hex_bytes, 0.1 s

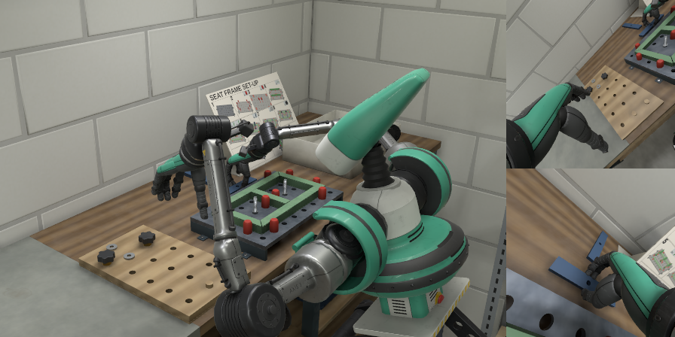R -44 779 1668, -2 100 2, -80 -3 60, 26, tips 15 27 124, 24 68 125, 7 69 124, -10 41 56, -22 41 51. L -132 535 1056, 0 100 0, 64 0 -77, 96, tips 15 12 123, 21 -106 124, 4 -106 125, -13 -107 122, -28 -104 102. Base. Camera 804, 0 40 92, 100 -1 0

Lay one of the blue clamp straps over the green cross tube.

80D7FC6F3800800800E138008008008008008008008008008058167F6800800800800800800800800800000800800800800800800800800800800800800800800800800800800
